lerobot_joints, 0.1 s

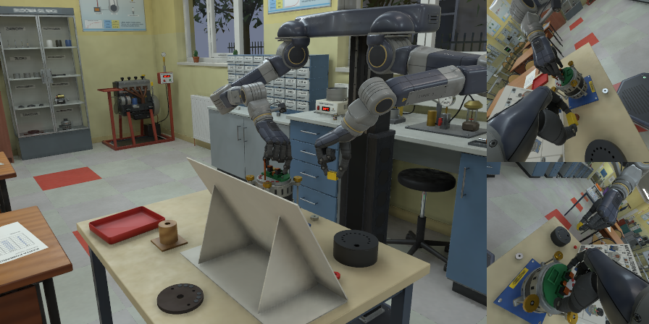R joints 24 59 -86 98 68 -61 -25, 396 68 1008, 13 1 -99, -4 100 0, 44, tips 15 5 125, 15 85 125, 7 43 74, -10 40 64, -22 40 57. L joints 86 81 -101 108 110 -61 -62, 363 259 1032, 0 0 -100, -27 96 0, 12, tips 15 -27 124, 15 -63 125, 7 -45 62, -10 -43 56, -22 -42 51. Torso joints 701. Base. Camera 1138 953 1360, -55 -79 -28, -81 58 -3
{"right_j1.pos": 24.2, "right_j2.pos": 59.2, "right_j3.pos": -86.0, "right_j4.pos": 98.3, "right_j5.pos": 67.9, "right_j6.pos": -60.7, "right_j7.pos": -25.3, "right_grip.pos": 46, "right_thumb_x.pos": 15.1, "right_thumb_y.pos": 5.4, "right_thumb_z.pos": 124.5, "right_index_x.pos": 15.3, "right_index_y.pos": 85.4, "right_index_z.pos": 125.5, "right_middle_x.pos": 6.6, "right_middle_y.pos": 43.3, "right_middle_z.pos": 73.7, "right_ring_x.pos": -10.1, "right_ring_y.pos": 39.5, "right_ring_z.pos": 63.7, "right_little_x.pos": -22.0, "right_little_y.pos": 40.4, "right_little_z.pos": 57.4, "left_j1.pos": 86.3, "left_j2.pos": 80.6, "left_j3.pos": -101.4, "left_j4.pos": 108.1, "left_j5.pos": 109.6, "left_j6.pos": -61.1, "left_j7.pos": -61.5, "left_grip.pos": 12, "left_thumb_x.pos": 14.8, "left_thumb_y.pos": -27.2, "left_thumb_z.pos": 123.8, "left_index_x.pos": 15.5, "left_index_y.pos": -62.7, "left_index_z.pos": 125.0, "left_middle_x.pos": 6.8, "left_middle_y.pos": -45.1, "left_middle_z.pos": 62.4, "left_ring_x.pos": -9.8, "left_ring_y.pos": -43.0, "left_ring_z.pos": 56.1, "left_little_x.pos": -21.8, "left_little_y.pos": -41.6, "left_little_z.pos": 50.9, "t1.pos": 700.6, "forward.pos": 0.0, "left.pos": 0.0, "turn_left.pos": 0.0}

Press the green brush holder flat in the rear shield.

{"right_j1.pos": 26.8, "right_j2.pos": 61.0, "right_j3.pos": -84.0, "right_j4.pos": 102.1, "right_j5.pos": 69.1, "right_j6.pos": -63.8, "right_j7.pos": -22.4, "right_grip.pos": 48, "right_thumb_x.pos": 15.1, "right_thumb_y.pos": 4.6, "right_thumb_z.pos": 124.5, "right_index_x.pos": 15.3, "right_index_y.pos": 85.2, "right_index_z.pos": 125.5, "right_middle_x.pos": 6.6, "right_middle_y.pos": 43.4, "right_middle_z.pos": 74.0, "right_ring_x.pos": -10.1, "right_ring_y.pos": 39.8, "right_ring_z.pos": 65.2, "right_little_x.pos": -21.7, "right_little_y.pos": 40.6, "right_little_z.pos": 57.7, "left_j1.pos": 84.7, "left_j2.pos": 80.7, "left_j3.pos": -101.4, "left_j4.pos": 108.9, "left_j5.pos": 109.1, "left_j6.pos": -60.5, "left_j7.pos": -60.1, "left_grip.pos": 0, "left_thumb_x.pos": 16.2, "left_thumb_y.pos": -43.5, "left_thumb_z.pos": 119.9, "left_index_x.pos": 18.1, "left_index_y.pos": -46.3, "left_index_z.pos": 119.2, "left_middle_x.pos": 6.8, "left_middle_y.pos": -45.1, "left_middle_z.pos": 62.3, "left_ring_x.pos": -10.0, "left_ring_y.pos": -42.8, "left_ring_z.pos": 56.0, "left_little_x.pos": -21.4, "left_little_y.pos": -41.7, "left_little_z.pos": 50.8, "t1.pos": 700.5, "forward.pos": 0.0, "left.pos": -0.1, "turn_left.pos": 0.0}
